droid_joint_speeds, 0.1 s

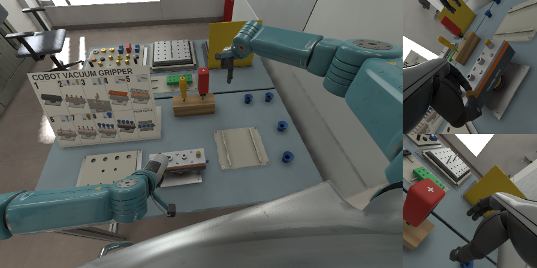R joints 75 35 -86 60 56 -49 46, 646 -301 203, 0 1 -100, 99 -16 0, 74, tips 15 2 124, 24 91 126, 7 91 125. L joints 53 29 -102 121 1 -77 75, 335 35 119, 15 5 -99, -87 48 -11, 4, tips 18 -32 106, 18 -58 108, 6 -44 67. Torso joints 507. Base. Head -17 56. Camera 88 -21 672, 53 -17 -83, -30 -96 0

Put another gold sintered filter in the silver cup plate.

[0.00, 0.00, 0.00, 0.00, 0.00, 0.00, 0.00, 0.22, 0.000, 0.000, 0.000, 0.000, 0.000, 0.000, 0.000, 0.000, 0.000, 0.16, -0.58, -0.14, -0.27, -0.02, -0.63, -0.36, 0.98, 0.000, 0.000, 0.000, 0.000, 0.000, 0.000, 0.000, 0.000, 0.000, 0.000, 0.000, 0.000, 0.00, 0.00, 0.00]
